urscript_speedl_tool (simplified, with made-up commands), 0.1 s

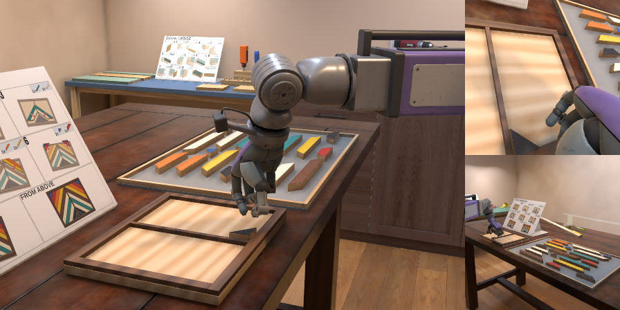R 32 340 848, 8 95 -30, -32 31 90, 21, tips 16 19 106, 17 76 105, 7 34 82, -8 30 71, -18 30 63. Base. Camera 392, 0 27 96, 100 -1 0

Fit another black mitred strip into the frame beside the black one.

speedl(in_tool([-0.105, 0.186, -0.072, -0.04, 0.18, 0.64]), a=5)
rq_move(194)
set_thumb([0.000, 0.000, 0.000])
set_index([0.000, 0.000, 0.000])
set_middle([0.000, 0.010, 0.015])
set_ring([0.000, 0.000, 0.000])
set_little([-0.004, 0.011, 0.018])
set_base([0.000, 0.000, 0.00])
